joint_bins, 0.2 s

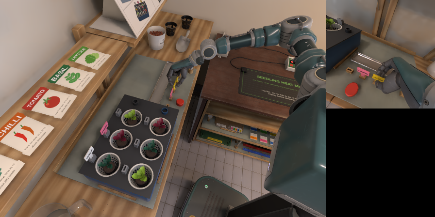R joints 71 77 -93 102 93 -28 13, 517 -276 68, -5 34 -94, 98 21 3, 15, tips 15 32 124, 24 62 125, 6 62 125, -10 41 66, -21 40 59. Torso joints 692. Base. Camera 277 320 731, 26 -53 -81, -87 -50 5

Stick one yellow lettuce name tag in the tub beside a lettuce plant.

127 128 128 128 128 129 128 33 128 127 128 128 128 128 128 128 128 128 128 128 128 128 128 128 128 128 128
